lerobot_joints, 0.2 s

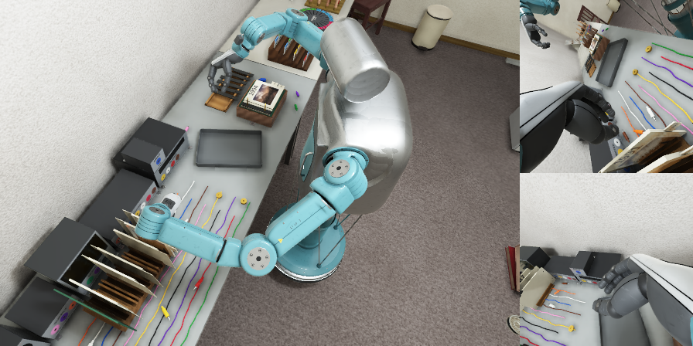R joints 91 55 -66 122 77 -70 106, 482 -115 374, -1 73 -69, 91 -28 -31, 22, tips 15 28 125, 24 65 125, 6 66 125. L joints 62 45 -38 69 96 -86 -95, 566 310 200, 33 -6 -94, 18 98 0, 15, tips 15 -32 124, 24 -62 125, 6 -61 125. Torso joints 328. Base. Camera 256 707 1110, 4 -56 -83, -99 -14 5
{"right_j1.pos": 91.1, "right_j2.pos": 54.5, "right_j3.pos": -66.5, "right_j4.pos": 121.5, "right_j5.pos": 76.7, "right_j6.pos": -70.5, "right_j7.pos": 106.2, "right_grip.pos": 23, "right_thumb_x.pos": 15.1, "right_thumb_y.pos": 28.1, "right_thumb_z.pos": 124.5, "right_index_x.pos": 23.5, "right_index_y.pos": 65.3, "right_index_z.pos": 125.3, "right_middle_x.pos": 6.5, "right_middle_y.pos": 65.5, "right_middle_z.pos": 125.1, "left_j1.pos": 62.2, "left_j2.pos": 45.1, "left_j3.pos": -38.4, "left_j4.pos": 68.9, "left_j5.pos": 95.7, "left_j6.pos": -85.6, "left_j7.pos": -95.0, "left_grip.pos": 15, "left_thumb_x.pos": 15.2, "left_thumb_y.pos": -32.0, "left_thumb_z.pos": 123.9, "left_index_x.pos": 23.6, "left_index_y.pos": -62.2, "left_index_z.pos": 125.3, "left_middle_x.pos": 6.2, "left_middle_y.pos": -61.5, "left_middle_z.pos": 124.8, "t1.pos": 327.6, "forward.pos": 0.0, "left.pos": 0.0, "turn_left.pos": 0.0}

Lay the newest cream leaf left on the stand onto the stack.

{"right_j1.pos": 91.0, "right_j2.pos": 54.9, "right_j3.pos": -66.4, "right_j4.pos": 121.6, "right_j5.pos": 76.9, "right_j6.pos": -70.3, "right_j7.pos": 105.9, "right_grip.pos": 23, "right_thumb_x.pos": 15.3, "right_thumb_y.pos": 27.8, "right_thumb_z.pos": 124.7, "right_index_x.pos": 23.7, "right_index_y.pos": 65.6, "right_index_z.pos": 125.9, "right_middle_x.pos": 6.4, "right_middle_y.pos": 65.2, "right_middle_z.pos": 125.8, "left_j1.pos": 62.1, "left_j2.pos": 45.1, "left_j3.pos": -38.4, "left_j4.pos": 69.4, "left_j5.pos": 95.6, "left_j6.pos": -85.5, "left_j7.pos": -94.6, "left_grip.pos": 15, "left_thumb_x.pos": 15.4, "left_thumb_y.pos": -31.8, "left_thumb_z.pos": 123.9, "left_index_x.pos": 23.6, "left_index_y.pos": -62.1, "left_index_z.pos": 125.3, "left_middle_x.pos": 6.2, "left_middle_y.pos": -61.4, "left_middle_z.pos": 124.9, "t1.pos": 327.6, "forward.pos": 14.9, "left.pos": 40.5, "turn_left.pos": -2.4}
